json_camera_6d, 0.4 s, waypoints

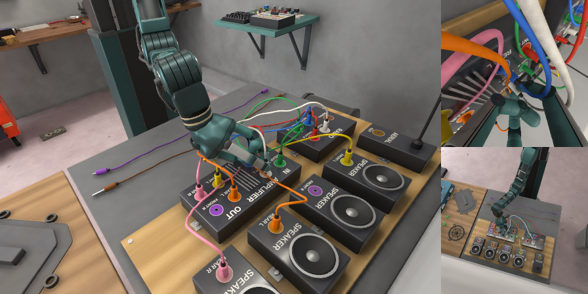R 86 35 526, 84 51 20, 52 -63 -58, 20, tips 0 29 105, 10 6 151, -12 7 152. Base. Camera 436, -8 -79 -61
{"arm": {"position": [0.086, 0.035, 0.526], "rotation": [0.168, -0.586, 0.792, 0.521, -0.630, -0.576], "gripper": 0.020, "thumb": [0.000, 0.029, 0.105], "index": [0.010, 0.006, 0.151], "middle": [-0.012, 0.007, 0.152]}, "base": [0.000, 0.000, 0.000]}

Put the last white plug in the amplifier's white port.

{"arm": {"position": [0.087, 0.045, 0.535], "rotation": [0.168, -0.588, 0.791, 0.524, -0.627, -0.577], "gripper": 0.005, "thumb": [0.000, 0.029, 0.105], "index": [-0.003, -0.002, 0.142], "middle": [0.005, -0.003, 0.142]}, "base": [0.000, 0.000, 0.000]}
